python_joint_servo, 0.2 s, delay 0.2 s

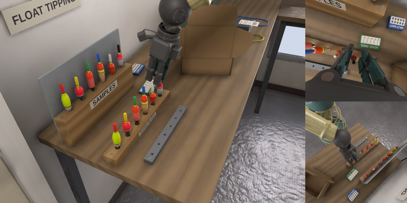R joints 139 30 22 96 -57 -45 41, 845 -315 905, 27 -3 -96, -13 -99 0, 25. Torso joints 488. Camera 603 321 1333, 29 -73 -62, -94 -35 -3
arm.servo_j([2.433, 0.522, 0.381, 1.678, -0.987, -0.792, 0.719])
arm.gripper.move(0.025)
torso.move(0.488)

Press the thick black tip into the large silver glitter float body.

arm.servo_j([2.512, 0.511, 0.386, 1.714, -0.950, -0.835, 0.724])
arm.gripper.move(0.069)
